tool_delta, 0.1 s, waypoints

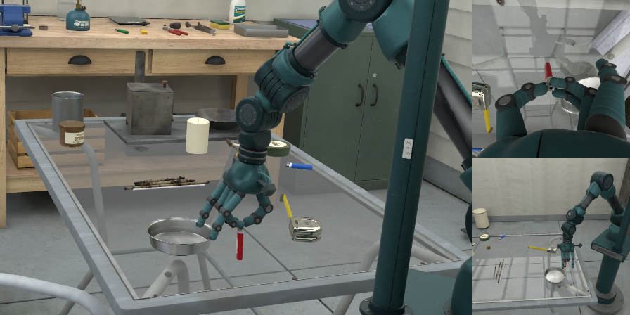R 57 624 1560, -7 100 0, -90 -7 -43, 4, tips 0 -15 129, 35 78 145, 12 6 130, -12 9 131, -35 78 145. Camera 703, 2 29 96, 100 -8 0

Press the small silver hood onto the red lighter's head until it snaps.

R501499503502500500496t500508495i500500500m500497498r500491494l500500500
